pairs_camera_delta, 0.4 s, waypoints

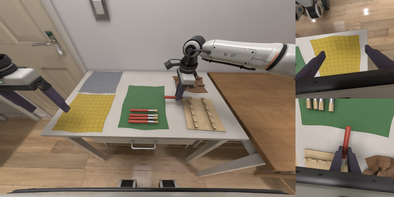R 165 -10 541, 0 67 74, 5 -74 67, 15. L -393 40 391, 0 67 74, -100 0 0, 128. Base. Head 0 48. Camera 1260, 0 -67 -74

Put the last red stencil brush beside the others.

R: position x=-163 y=+19 z=-10 rotation rx=-0.3 ry=-1.4 rz=-0.7 grip=-5 | base forward=+0 left=+0 turn_left=+0.0
